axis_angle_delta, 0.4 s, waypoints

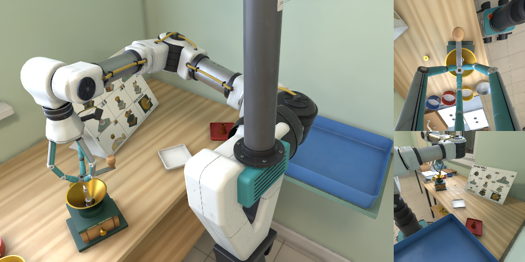R 425 171 207, 1 0 -100, -74 67 -1, 16, tips 0 -14 198, 13 7 199, -13 7 198. Base. Camera -174 364 788, 54 -58 -61, -73 -68 0

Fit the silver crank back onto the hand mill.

position: -0.5 0.3 -0.9; rotation: 0.13 0.99 0.01 0.4; gripper: 0.1; thumb: 0.0 1.4 -0.5; index: -2.1 -1.1 -0.9; middle: 1.8 -1.1 -0.7
base: 0.0 0.0 0.0
